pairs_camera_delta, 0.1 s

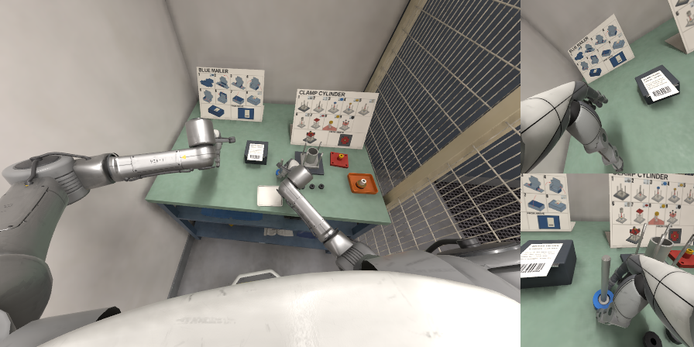R 108 -10 897, -44 31 84, 51 -68 52, 25, tips 14 21 134, 17 76 136, 7 48 68, -11 46 61. L -173 -87 732, 0 58 81, 16 80 -57, 104, tips 9 10 133, 25 -112 135, 6 -113 135, -11 -113 131. Base. Camera 755, 0 -58 -82

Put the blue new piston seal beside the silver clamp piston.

R: position x=+0 y=+0 z=+0 grip=-15 thumb thumb_x=+1 thumb_y=+7 thumb_z=-1 index index_x=+0 index_y=-7 index_z=-1 middle middle_x=+0 middle_y=+0 middle_z=+0 ring ring_x=+0 ring_y=-1 ring_z=+0 | L: position x=+0 y=+0 z=+0 | base forward=+0 left=+0 turn_left=+0.0
